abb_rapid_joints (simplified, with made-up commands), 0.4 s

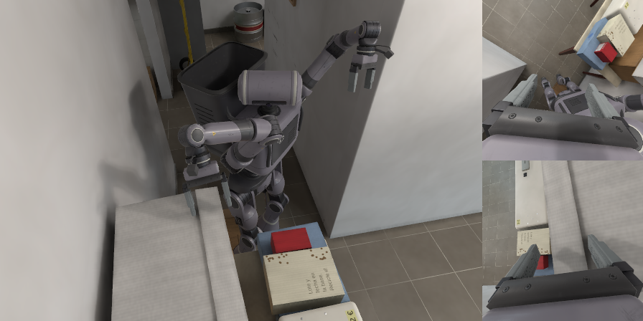R joints 145 -1 60 85 68 100 -59, 223 -581 1415, 49 -34 -80, -66 -75 -8, 94. L joints 155 36 -106 75 -36 103 31, 360 182 1423, 17 -34 -92, -34 -90 27, 94. Torso joints 430. Camera 631 -951 2182, -42 54 -73, 81 58 -4
T_ROB_R: MoveAbsJ [145.1,-0.9,59.7,85.3,68.0,100.1,-59.5], v10, fine, tool0;
T_ROB_R: g_MoveTo 94.0;
T_ROB_L: MoveAbsJ [155.5,35.8,-106.0,74.9,-35.9,103.4,31.4], v10, fine, tool0;
T_ROB_L: g_MoveTo 94.0;
Set_torso [430.2];

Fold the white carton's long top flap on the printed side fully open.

T_ROB_R: MoveAbsJ [144.2,-1.5,60.1,88.0,68.2,99.0,-61.0], v30, fine, tool0;
